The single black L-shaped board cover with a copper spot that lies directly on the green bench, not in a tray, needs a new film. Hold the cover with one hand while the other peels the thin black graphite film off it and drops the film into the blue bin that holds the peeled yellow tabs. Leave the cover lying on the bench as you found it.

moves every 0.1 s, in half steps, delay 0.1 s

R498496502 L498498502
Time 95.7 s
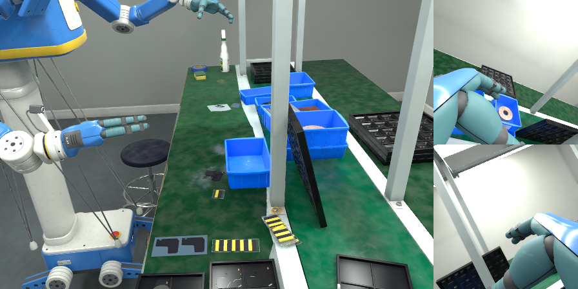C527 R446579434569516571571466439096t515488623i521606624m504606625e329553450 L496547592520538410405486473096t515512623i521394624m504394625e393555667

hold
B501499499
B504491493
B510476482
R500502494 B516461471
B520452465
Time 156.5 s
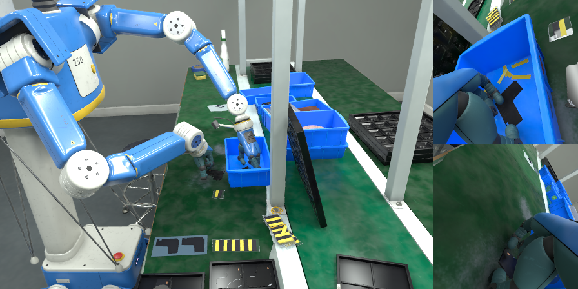C527 R484663512519598496523499597023t517520606i517573607m506544564e415609432 L518662515494599511450487585025t516480607i516424608m506457574e466551564

R500482502i498506502m500500506 L492498510500500500500
R498468500496500500500t500497501i499504501m500501505 L494488508496500498500i499496501
R490450492490498500500i500500499 L496472502488500494500i499498501
R480436484486496502500 L498450498478500488500i500501500
R472432478484494502500m500500501 L500428496470500484500i500503499
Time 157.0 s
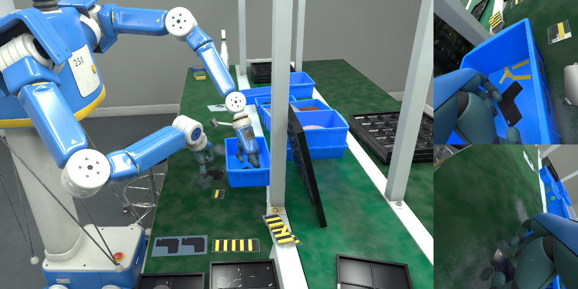C527 R483655511519598491522504597030t516516607i516579608m506543573e417607430 L517658515497600505449494586030t516483607i515419609m506457574e467547572

R466436472484496504500i500499500 L500412498464500480500
R464442468486496504500 L498406502464500480500i500502499
R462444464488496504500 L494406508466500482500
R460448462488496502500 L490416514470500484500
R460452462488496502500 L488428520472500484500
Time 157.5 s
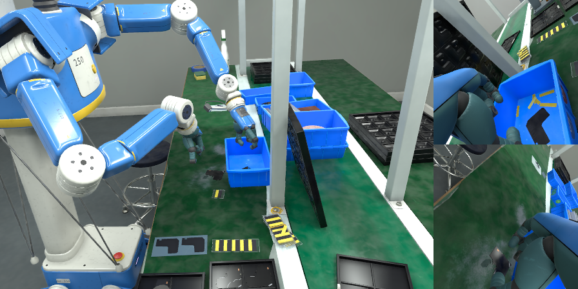C527 R475642502518597481518516597029t516516607i516578608m506543574e417601422 L517637515513597479451525583029t516483607i516422607m506457574e465547601

R466464468490498502500 L488448522478500488500
R476474480 L490464520484500492500
R488486490 L492482510
R496494496
hold
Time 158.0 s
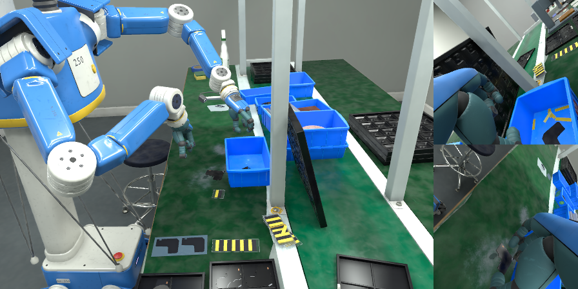C527 R470637497517596477517520596029t516516607i516578608m506543574e415598418 L516629518519593468453537580029t516483607i516422607m506457574e460551614

hold
hold
hold
hold
hold
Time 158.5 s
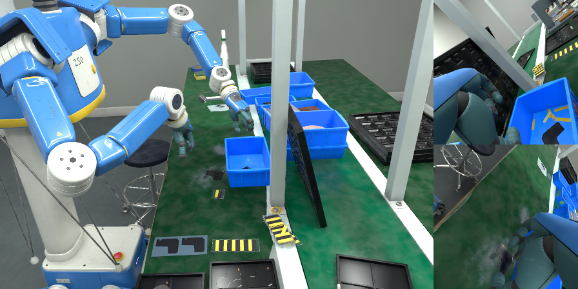C527 R470637497517596477517520596029t516516607i516578608m506543574e415597418 L516630518519593468453537580029t516483607i516422607m506457574e460552614

hold
hold
hold
hold
hold
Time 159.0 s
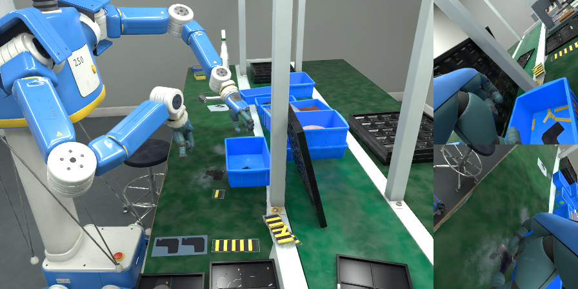C527 R470637497517596477517520596029t516516607i516578608m506543574e415597418 L516630518519593468453537580029t516483607i516422607m506457574e460552614

done
